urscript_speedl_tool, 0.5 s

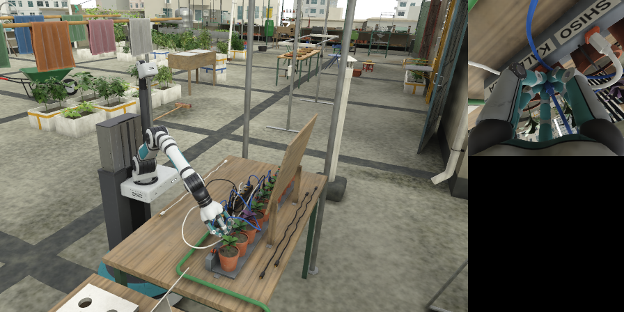R -18 891 1216, 51 85 -15, 77 -53 -35, 9, tips 0 -12 140, 12 -2 144, 10 9 142, -9 9 142, -11 -1 144. Base. Camera 983, 1 40 92, 100 -3 0

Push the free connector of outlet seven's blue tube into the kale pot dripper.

speedl(in_tool([0.001, 0.017, -0.028, 0.00, 0.00, 0.00]), a=5)
rq_move(211)
set_thumb([0.000, 0.000, 0.000])
set_index([0.000, 0.000, 0.000])
set_middle([0.000, 0.000, 0.000])
set_ring([0.000, 0.000, 0.000])
set_little([0.000, 0.000, 0.000])
set_base([0.000, 0.000, 0.000])
